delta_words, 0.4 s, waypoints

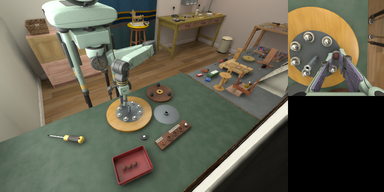R -111 575 581, 0 100 0, -39 0 92, 16. Base. Camera 619, 1 67 74, 100 -2 0

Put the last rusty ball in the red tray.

R right 1 up 44 near 3 tipaway 0 close 7 B500500500
